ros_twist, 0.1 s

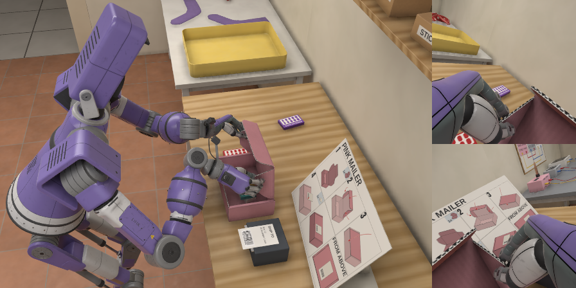R 570 -113 978, 79 28 -55, 36 -93 5, 0, tips 16 39 124, 21 54 125, 4 51 124, -12 53 121. L 571 113 978, 78 -29 -55, -38 -93 -5, 0, tips 17 -39 124, 21 -54 125, 4 -51 124, -12 -51 120. Base. Camera 295 -1002 1985, 11 73 -68, 99 -16 -1

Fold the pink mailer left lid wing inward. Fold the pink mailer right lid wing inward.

right_twist: {linear: {x: -0.046, y: 0.010, z: -0.036}, angular: {x: 0.01, y: -0.35, z: -0.06}}
right_gripper: {position: 0.000}
right_thumb: {thumb_x: 0.000, thumb_y: 0.000, thumb_z: 0.000}
right_index: {index_x: 0.000, index_y: 0.000, index_z: 0.000}
right_middle: {middle_x: -0.003, middle_y: 0.010, middle_z: -0.002}
right_ring: {ring_x: 0.000, ring_y: 0.000, ring_z: 0.000}
left_twist: {linear: {x: -0.049, y: -0.006, z: -0.036}, angular: {x: -0.02, y: -0.41, z: 0.10}}
left_gripper: {position: 0.000}
left_thumb: {thumb_x: 0.000, thumb_y: 0.000, thumb_z: 0.000}
left_index: {index_x: 0.000, index_y: 0.000, index_z: 0.000}
left_middle: {middle_x: 0.000, middle_y: 0.000, middle_z: 0.000}
left_ring: {ring_x: 0.000, ring_y: 0.000, ring_z: 0.000}
cmd_vel: {linear: {x: 0.000, y: 0.000}, angular: {z: 0.00}}
